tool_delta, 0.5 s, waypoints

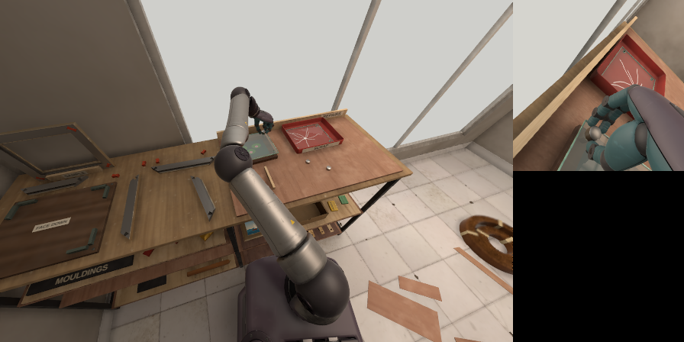R 34 539 710, 0 100 0, 91 0 42, 17, tips 14 32 123, 25 64 126, 5 64 125, -10 42 56, -22 42 51. Base. Camera 610, 0 77 64, 100 0 0

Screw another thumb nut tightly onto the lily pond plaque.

R497501498501499380516t501491501i499507499m501507500r500499508l500497508 B500499500
